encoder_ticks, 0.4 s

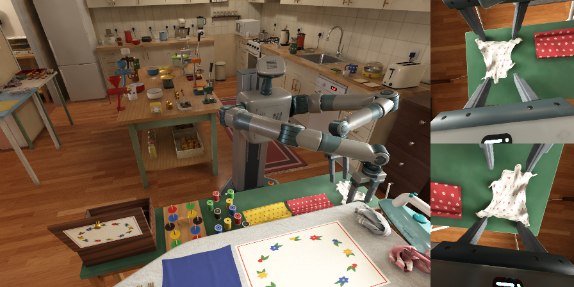R joints 101 -16 -109 44 -67 82 -118, 680 176 813, 0 0 -100, 8 100 0, 85. L joints 109 43 -107 131 78 -77 89, 540 183 833, 34 -1 -94, 0 -100 1, 66. Torso joints 524. Base. Camera 1226 -654 1633, -81 23 -54, 29 96 -3
3195,1864,807,2550,1284,2985,703,85,3292,2540,832,3541,2933,1172,3065,66,524,0,0,2048

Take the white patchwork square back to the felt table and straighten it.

3189,1866,804,2556,1280,2974,707,85,3296,2531,833,3519,2926,1146,3132,103,524,0,0,2048
